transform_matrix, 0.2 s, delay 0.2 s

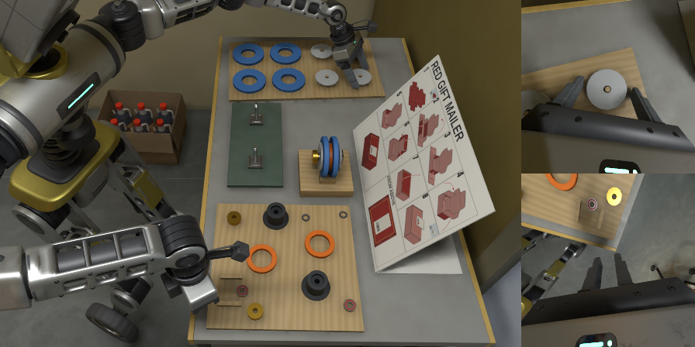R 478 -202 142, 0 0 -100, 82 -57 0, 23. L 528 633 28, 53 0 -85, 0 -100 0, 84. Base. Camera 708 -418 909, -26 54 -80, 90 44 0
right matrix: 0.571 0.821 -0.002 0.478 0.821 -0.571 -0.003 -0.202 -0.004 0.000 -1.000 0.142; gripper: 0.023
left matrix: 0.848 0.001 0.530 0.528 0.003 -1.000 -0.003 0.633 0.530 0.004 -0.848 0.028; gripper: 0.084
base: 0.000 0.000 0.000

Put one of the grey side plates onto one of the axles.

left matrix: 0.848 0.001 0.530 0.528 0.003 -1.000 -0.003 0.633 0.530 0.004 -0.848 0.029; gripper: 0.063
